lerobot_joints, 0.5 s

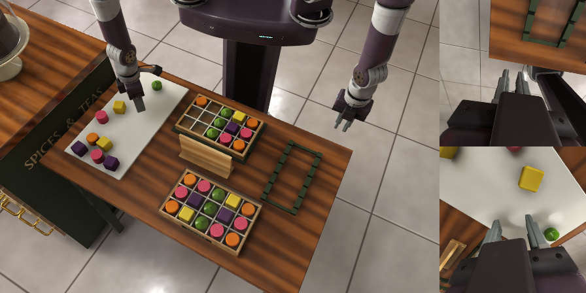R joints 25 39 32 109 -2 0 31, 329 -312 75, 0 0 -100, -81 -59 0, 49. L joints 36 13 59 97 1 10 -52, 291 353 113, 1 0 -100, -26 -97 0, 16. Torso joints 782. Base. Camera 952 122 939, -51 -12 -85, -24 97 0
{"right_j1.pos": 24.7, "right_j2.pos": 38.5, "right_j3.pos": 32.1, "right_j4.pos": 109.2, "right_j5.pos": -2.5, "right_j6.pos": 0.3, "right_j7.pos": 31.4, "right_grip.pos": 52, "left_j1.pos": 35.7, "left_j2.pos": 12.8, "left_j3.pos": 59.4, "left_j4.pos": 97.0, "left_j5.pos": 1.2, "left_j6.pos": 10.4, "left_j7.pos": -51.7, "left_grip.pos": 17, "t1.pos": 782.4, "forward.pos": 0.0, "left.pos": 0.0, "turn_left.pos": 0.0}

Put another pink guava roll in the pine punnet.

{"right_j1.pos": 36.3, "right_j2.pos": 48.9, "right_j3.pos": 22.6, "right_j4.pos": 91.4, "right_j5.pos": 0.3, "right_j6.pos": 17.1, "right_j7.pos": 17.8, "right_grip.pos": 52, "left_j1.pos": 35.7, "left_j2.pos": 12.8, "left_j3.pos": 59.4, "left_j4.pos": 97.1, "left_j5.pos": 0.9, "left_j6.pos": 10.3, "left_j7.pos": -51.5, "left_grip.pos": 17, "t1.pos": 782.4, "forward.pos": -0.1, "left.pos": 0.0, "turn_left.pos": 0.0}
